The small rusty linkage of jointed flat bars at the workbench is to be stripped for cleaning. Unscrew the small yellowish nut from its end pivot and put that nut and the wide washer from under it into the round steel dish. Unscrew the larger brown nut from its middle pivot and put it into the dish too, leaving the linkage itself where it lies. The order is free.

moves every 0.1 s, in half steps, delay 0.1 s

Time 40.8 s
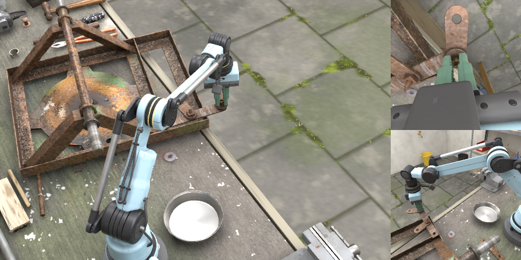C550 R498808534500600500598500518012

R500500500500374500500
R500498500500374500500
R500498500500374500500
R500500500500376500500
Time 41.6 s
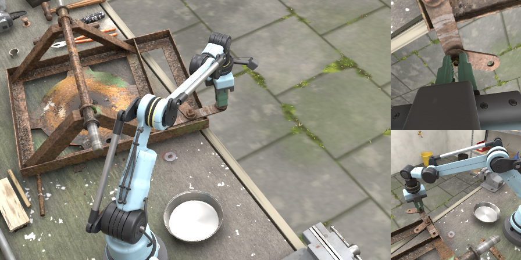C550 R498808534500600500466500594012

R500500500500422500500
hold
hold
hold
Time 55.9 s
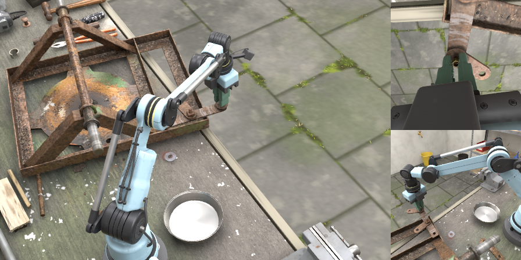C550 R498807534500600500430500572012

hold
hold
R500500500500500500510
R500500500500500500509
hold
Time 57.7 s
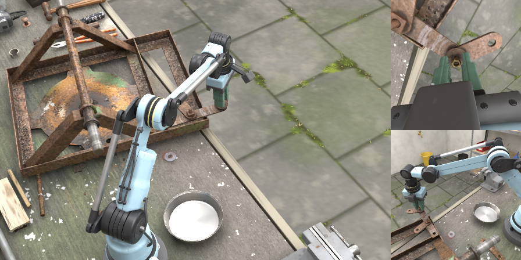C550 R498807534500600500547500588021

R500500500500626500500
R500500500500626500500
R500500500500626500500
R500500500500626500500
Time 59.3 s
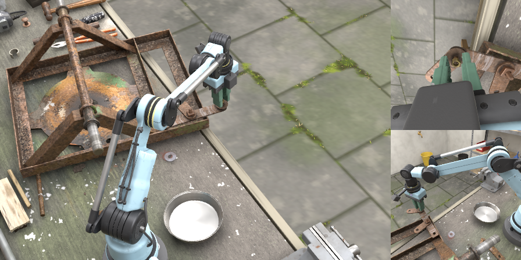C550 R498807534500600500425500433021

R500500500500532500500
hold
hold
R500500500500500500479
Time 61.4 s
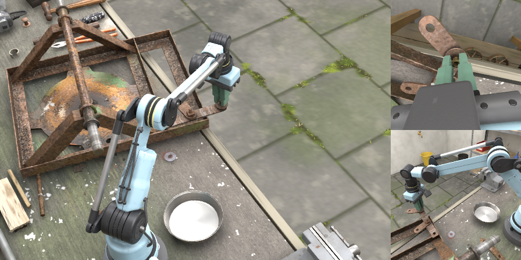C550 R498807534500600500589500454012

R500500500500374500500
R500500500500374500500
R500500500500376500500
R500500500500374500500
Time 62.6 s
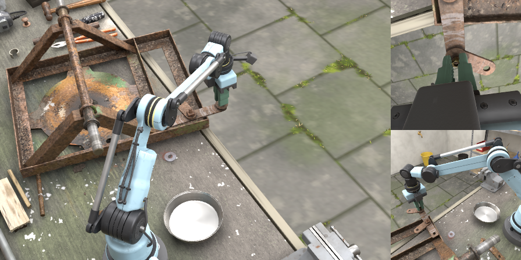C550 R498807534500600500446500584012

R500500500500468500500
hold
hold
R500500500500500500510
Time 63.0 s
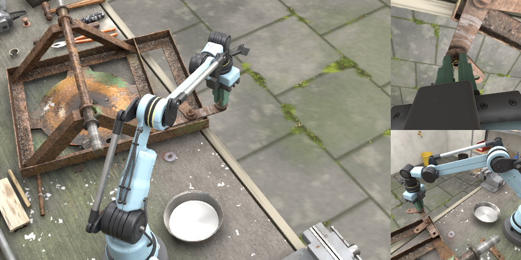C550 R498807534500600500421500561012

R500500500500500500509
hold
hold
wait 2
R500500500500506500500
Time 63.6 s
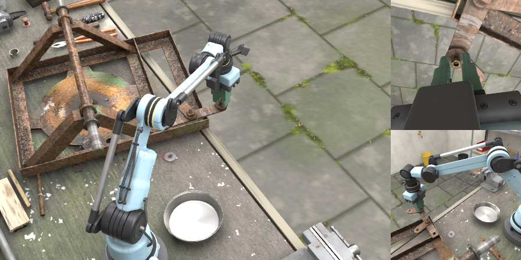C550 R498807534500600500421500561021

R500500500500544500500
R500500500500584500500
R500500500500608500500
R500500500500612500500
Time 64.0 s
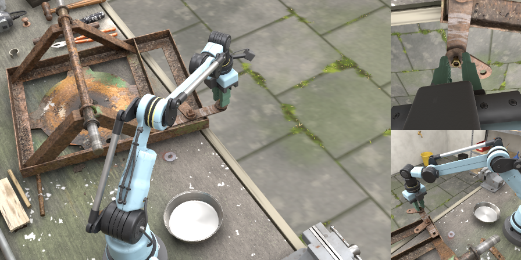C550 R498807534500600500449500586021

R500500500500612500500
R500500500500612500500
R500500500500612500500
R500500500500612500500
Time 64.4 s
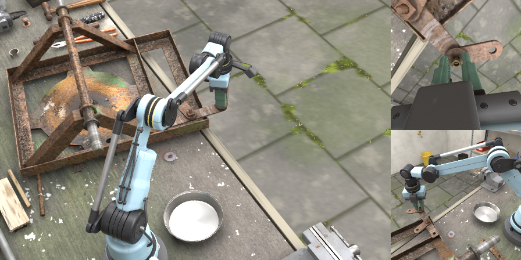C550 R498807534500600500525500597021

R500500500500612500500
R500500500500612500500
R500500500500612500500
R500500500500614500500
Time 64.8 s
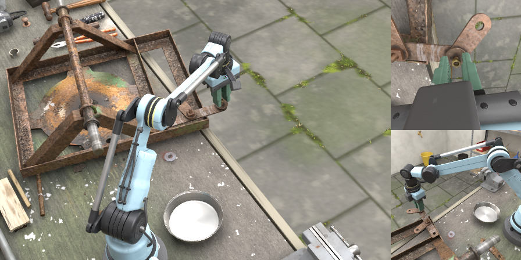C550 R498807534500600500586500551021

R500500500500612500500
R500500500500612500500
R500500500500614500500
R500500500500606500500
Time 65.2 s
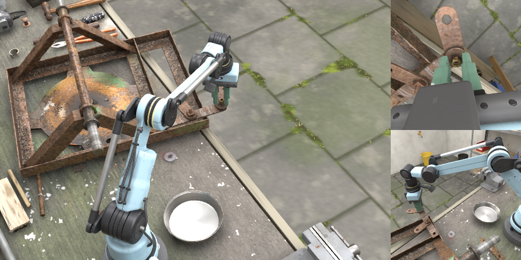C550 R498807534500600500597500475021

R500500500500570500500
hold
hold
R500500500500500500500
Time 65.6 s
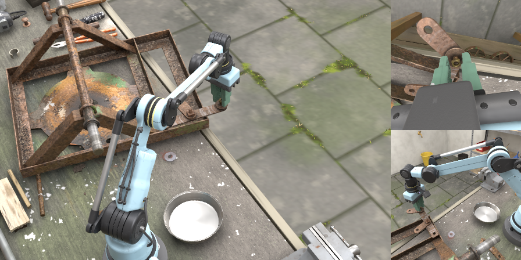C550 R498807534500600500579500439021

hold
hold
R500500500500500500479
hold
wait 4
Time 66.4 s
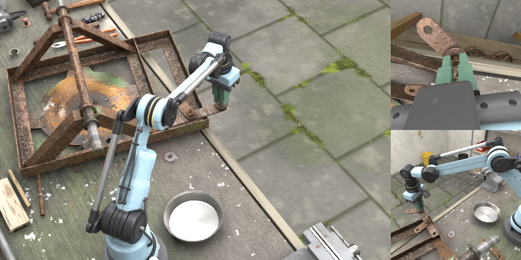C550 R498807534500600500579500439012

R500500500500476500500
R500500500500434500500
R500500500500402500500
R500500500500390500500
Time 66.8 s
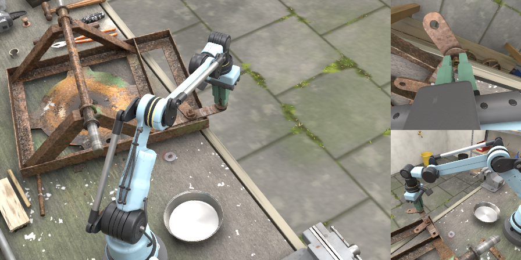C550 R498807534500600500593500463012

R500500500500388500500
R500500500498388500500
R500500500498388500500
R500500500500386500500
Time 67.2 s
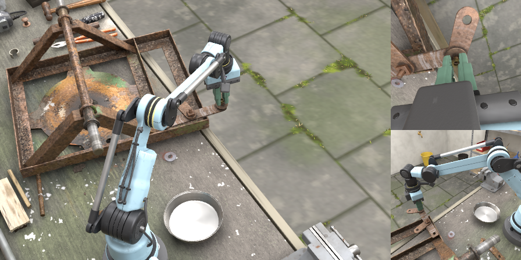C550 R498807534500600500592500539012

R500500500500388500500
R500500500500388500500
R500500500500386500500
R500500500500386500500
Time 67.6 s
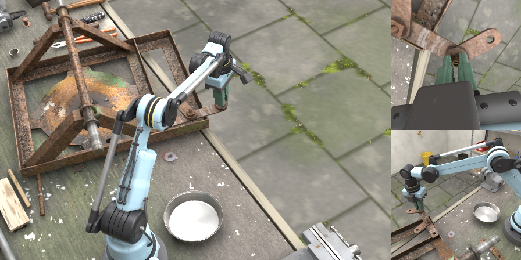C550 R498807534500600500537500593012

R500500500500388500500
R500500500500386500500
R500500500500386500500
R500500500500386500500
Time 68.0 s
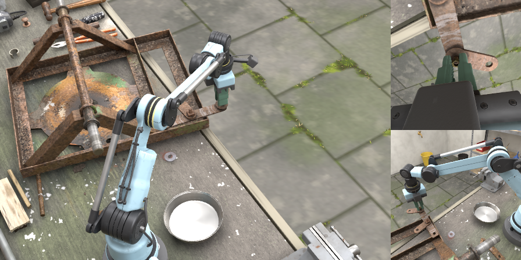C550 R498807534500600500460500592012

R500496500500412500500
R500490500500452500500
R500490500
R500494500
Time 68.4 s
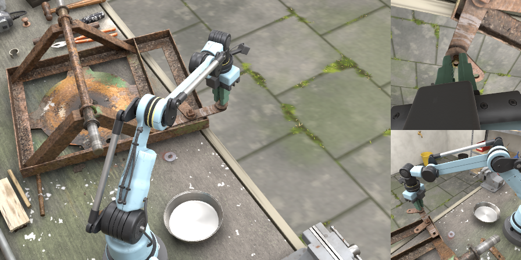C550 R498806534500600500421500561012

hold
hold
hold
R498482494500506500500
R495464484500514500500
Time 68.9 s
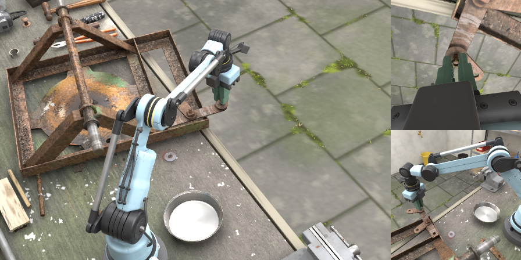C550 R498805534500600500421500561012

R485460449500530500500
R475468412500544500500
R466482386500556500500
R463492376500564500500
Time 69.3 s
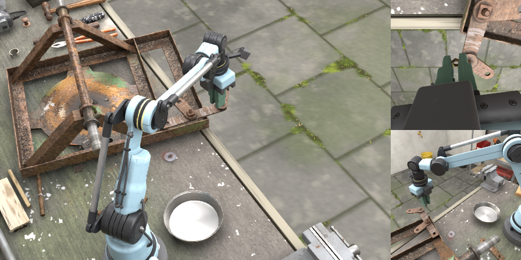C550 R495798521500600500438500578012

R463498372498570500500
R463500372498574502500
R463500372498576502500
R463500372498578500500
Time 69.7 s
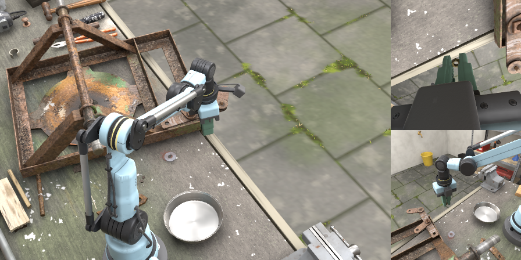C550 R487797496500600501482499598012

R463500374498580500500
R463502374498580500500
R465506378500574502500
R467510382500570502500
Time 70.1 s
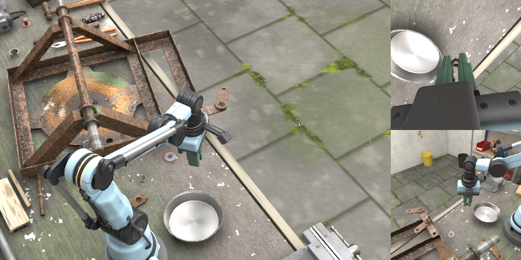C550 R480798471500600500536499593012

R473528404498566500500
R480548429498564500500
R488552459498558500500
R495542482498552502500
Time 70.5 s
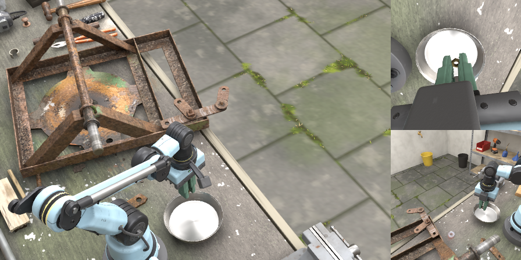C550 R475805453500600501573499568012

R498524496498536500500
R500510500500516500500
hold
hold
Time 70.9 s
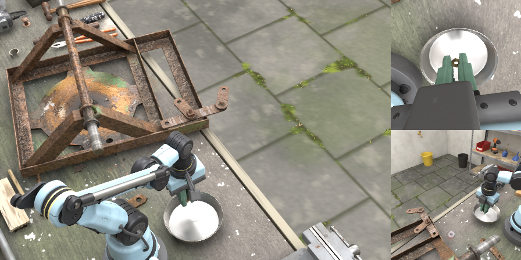C550 R475809452500600500586500552012

R500512500
R500524498
R502538498
R502546498
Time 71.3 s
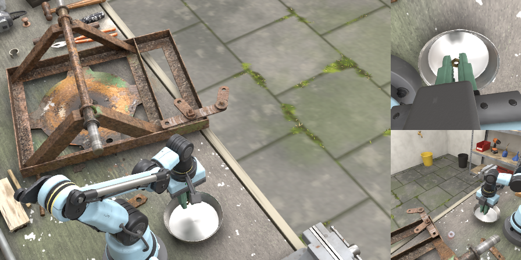C550 R475812452500600500585500552012

R500544498
R498536498
R500526500
R500516500
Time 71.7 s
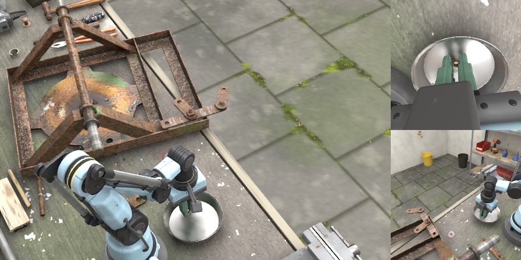C550 R475821451500600500585500552012

R500508500
hold
hold
hold
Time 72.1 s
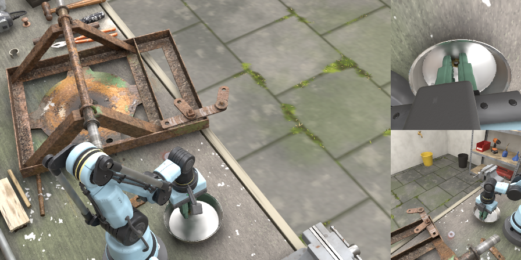C550 R475822451500600500585500552012

R500500500500500500534
hold
hold
hold
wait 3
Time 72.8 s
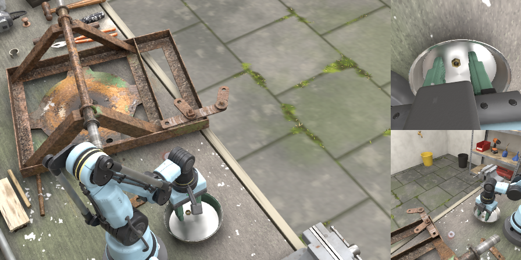C550 R475822451500600500585500552045

hold
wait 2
R500480502
R502458502
R502438502500502500500
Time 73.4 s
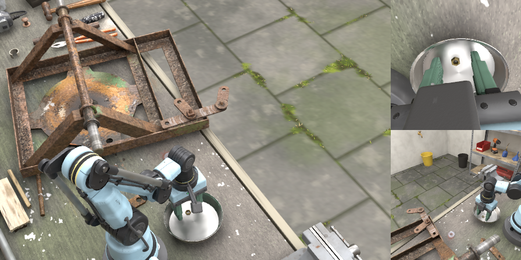C550 R475820451500600500585500552046

R502426506500506500500
R503420514500508500500
R512418543500512500500
R522422573500516500500
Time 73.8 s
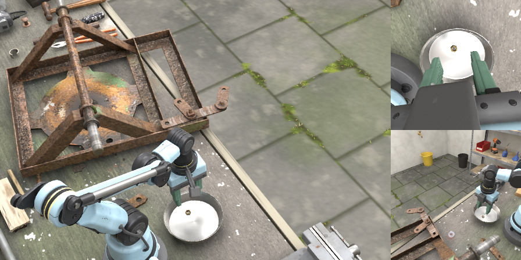C550 R475805454500600500587500548046

R528446602500520500500
R532476614500522500500
R535494622502524500500
R537500624502526500500
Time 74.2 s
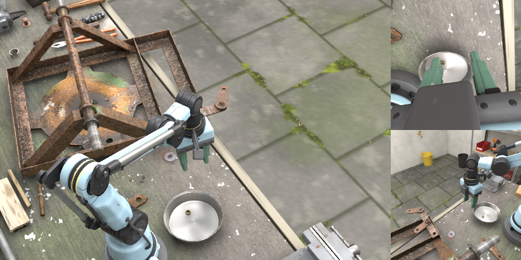C550 R481796474500600499593500536046

R537502626502526500500
R535502626502526500500
R537500626502526498500
R537502626502526498500
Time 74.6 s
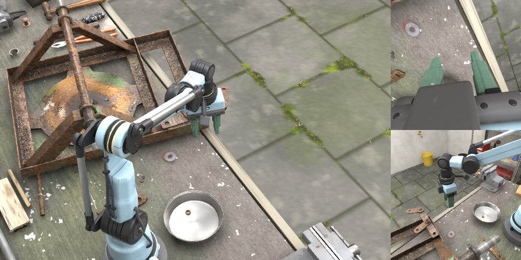C550 R488795499500600499598500518046

R537502626502526500500
R535506624502524500500
R532514608500522500500
R527524590500522500500
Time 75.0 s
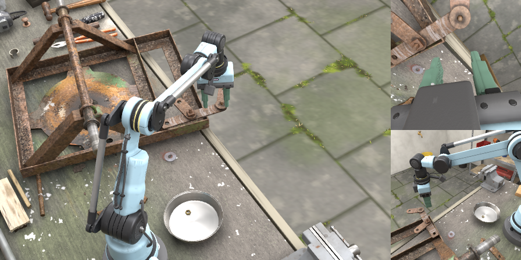C550 R495796524500600499600500501046

R517528555502520500500
R509528527502516498500
R504520508502510498500
hold
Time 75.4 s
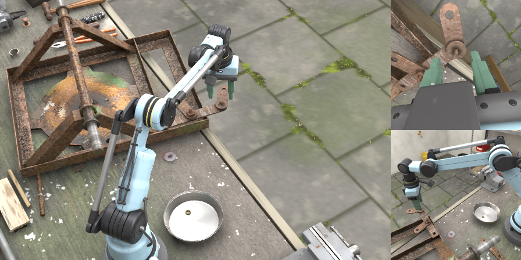C550 R498801534500600499599500488046

hold
hold
R500512498
R500526498
R500534500
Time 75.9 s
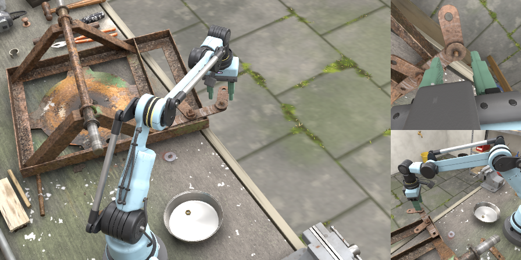C550 R498803534500600500599500487046

R500534500
R500528500
R500518500
R500508500
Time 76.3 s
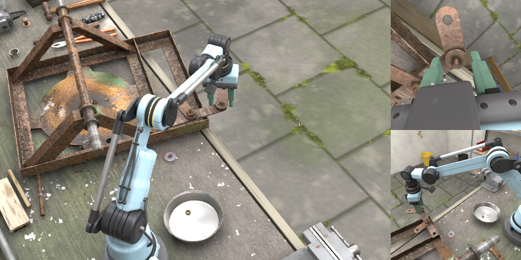C550 R498809534500600500599500487046

R500504500
hold
hold
hold
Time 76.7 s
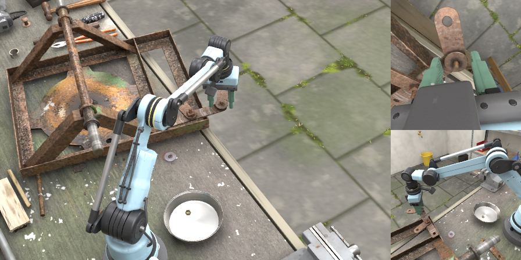C550 R498810534500600500599500487046

R500498500500500500460
R500498500500500500460
R500500500500500500460
hold
R500500500500500500462
hold
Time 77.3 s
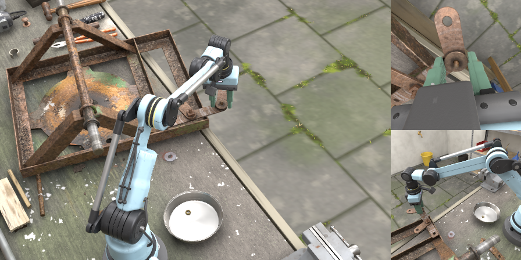C550 R498810534500600500599500487037

R500498500
R500492500
R500484500
R500474500
R500476500
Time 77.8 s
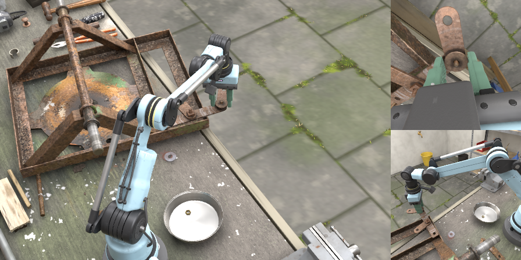C550 R498809534500600500599500487037

hold
R500496500
hold
hold
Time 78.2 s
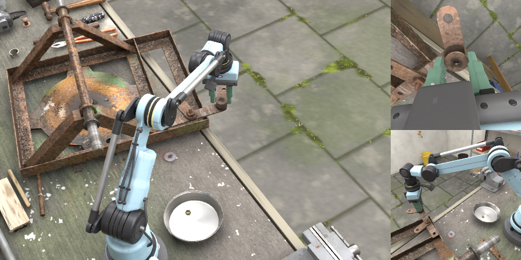C550 R498805534500600500599500487037

R500482496500504500500
R497466486500510500500
R493460450500522500500
R487466413500534500500
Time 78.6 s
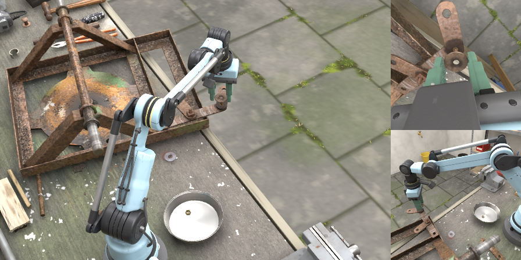C550 R498801532500600500598500483037

R482480387500544500500
R481492377500548502500
R479498373498552502500
R479500373498554502500
